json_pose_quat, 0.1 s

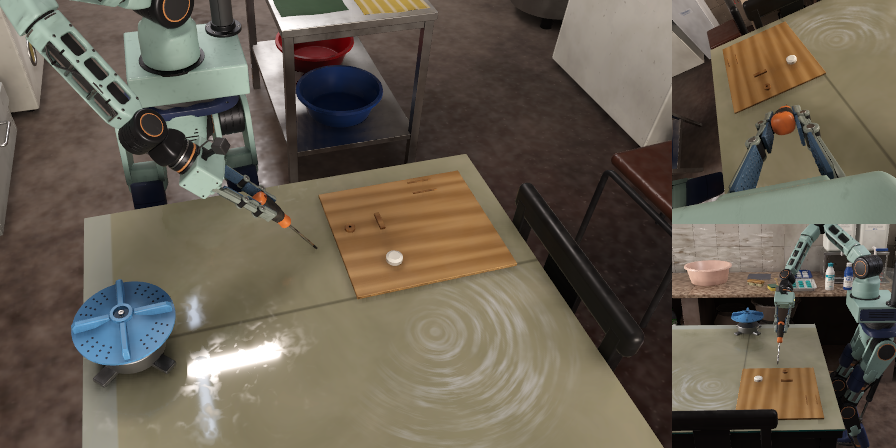R 451 130 141, 13 72 -68, 98 -18 0, 32. Base. Camera 1370 12 1009, -68 20 -71, 26 96 2
{"arm": {"position": [0.451, 0.130, 0.141], "rotation": [0.254, -0.705, -0.587, -0.307], "gripper": 0.032}, "base": [0.000, 0.000, 0.000]}

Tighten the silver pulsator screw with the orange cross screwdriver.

{"arm": {"position": [0.451, 0.132, 0.141], "rotation": [0.226, -0.720, -0.598, -0.271], "gripper": 0.000}}
